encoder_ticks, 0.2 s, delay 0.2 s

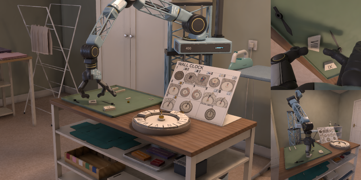R joints 79 64 28 80 -34 47 -134, 429 -675 50, 0 5 -100, -7 100 5, 44, tips 0 -35 158, 30 124 157, 0 32 160, -30 125 157. Torso joints 621. Base. Camera 2711 -592 708, -96 7 -26, 7 100 0
2949,2775,2371,2962,1663,2582,525,44,0,-35,158,30,124,157,0,32,160,-30,125,157,621,0,0,2048

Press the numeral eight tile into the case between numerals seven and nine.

2952,2779,2366,2961,1661,2577,525,44,0,-35,158,30,125,157,0,33,160,-30,124,157,621,0,0,2048
